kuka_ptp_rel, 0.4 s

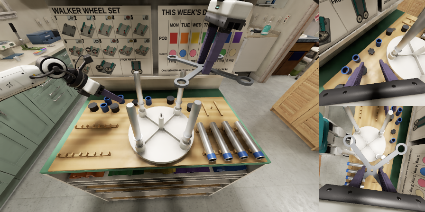R joints 117 30 -90 69 -68 106 -46, 520 -174 323, 0 11 -99, 100 0 0, 49. L joints 84 53 -82 92 -86 58 -4, 600 195 131, 39 -44 -81, -66 -75 9, 58. Torso joints 380. Base. Head -3 44. Camera 152 -4 493, 72 -3 -69, -5 -100 0

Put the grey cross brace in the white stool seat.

R: PTP_REL {A1 2.46, A2 -8.61, A3 1.59, A4 0.82, A5 3.74, A6 -1.07, A7 10.30}
R: GRIP(39.8)
L: PTP_REL {A1 3.95, A2 -9.24, A3 -4.22, A4 -9.18, A5 -6.72, A6 7.82, A7 9.86}
